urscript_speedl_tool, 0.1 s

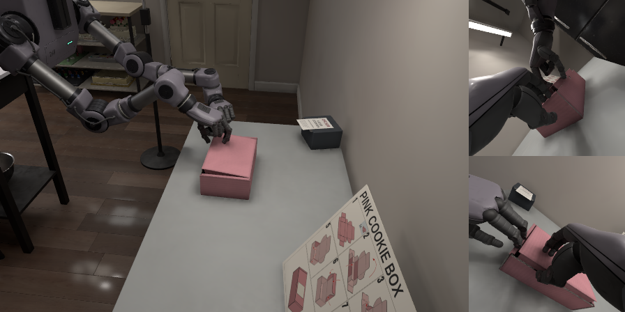R -48 609 1004, 18 98 -3, 97 -18 -14, 40, tips 15 20 124, 23 74 125, 5 75 125, -11 40 66, -27 38 60. L -27 637 1088, 29 66 -69, -2 73 68, 30, tips 15 -24 125, 23 -70 125, 5 -69 125, -11 -40 66, -27 -38 60. Base. Camera 1506, 1 56 83, 100 -2 0

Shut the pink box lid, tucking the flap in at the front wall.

speedl(in_tool([-0.004, -0.015, 0.024, 0.27, 0.04, 0.00]), a=5) # right
rq_move(153) # right
set_thumb([0.000, 0.000, 0.000]) # right
set_index([0.000, 0.000, 0.000]) # right
set_middle([0.000, 0.000, 0.000]) # right
set_ring([0.000, 0.000, 0.000]) # right
set_little([0.000, 0.000, 0.000]) # right
speedl(in_tool([0.000, 0.000, 0.000, 0.00, 0.00, 0.00]), a=5) # left
rq_move(214) # left
set_thumb([0.000, 0.000, 0.000]) # left
set_index([0.000, 0.000, 0.000]) # left
set_middle([0.000, 0.000, 0.000]) # left
set_ring([0.000, 0.000, 0.000]) # left
set_little([0.000, 0.000, 0.000]) # left
set_base([0.000, 0.000, 0.00])
